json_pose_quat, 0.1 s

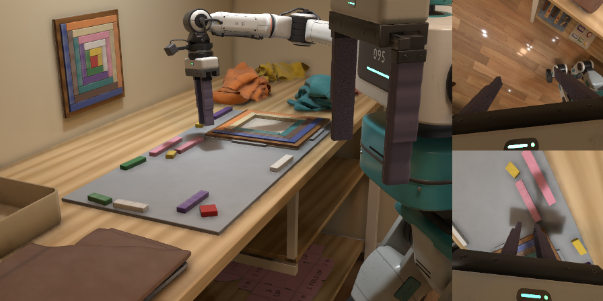R 404 -476 72, -4 14 -99, 23 -96 -14, 30. L 369 450 301, 0 0 -100, 0 -100 0, 128. Base. Camera 620 998 507, -17 -93 -33, -98 19 -2
{"right": {"position": [0.404, -0.476, 0.072], "rotation": [0.071, -0.991, -0.117, 0.011], "gripper": 0.030}, "left": {"position": [0.369, 0.450, 0.301], "rotation": [0.000, -1.000, 0.000, 0.000], "gripper": 0.128}, "base": [0.000, 0.000, 0.000]}

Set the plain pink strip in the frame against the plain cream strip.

{"right": {"position": [0.430, -0.471, 0.071], "rotation": [0.053, -0.979, -0.194, 0.009]}}
